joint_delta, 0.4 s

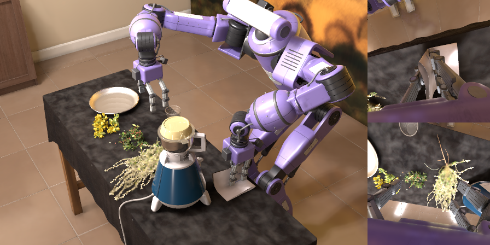R joints 130 64 -74 96 -77 97 -117, 612 -88 216, 0 0 -100, 0 100 0, 128. L joints -18 126 33 122 102 -53 47, 467 274 22, 0 -7 -100, 3 100 -7, 18. Torso joints 289. Camera 1337 1375 1256, -42 -70 -58, -85 53 -3

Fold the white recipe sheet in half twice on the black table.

R500500500498500500498500 L489531507505506527540550
